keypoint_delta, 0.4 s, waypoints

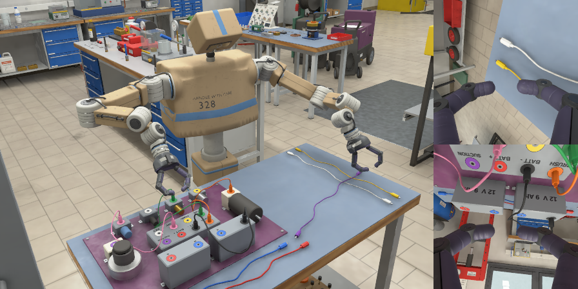R -160 729 1120, 39 67 -63, 81 8 58, 26, tips 0 -22 130, 0 21 131. L 585 803 1356, 48 79 -39, -69 61 40, 26, tips 0 22 130, 0 -21 130. Base. Camera 906, -2 44 90, 100 4 0

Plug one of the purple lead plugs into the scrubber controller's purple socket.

R492489494516529540516490506t500500500i500500500 L525495495501513553508516541i500499500 B500500500
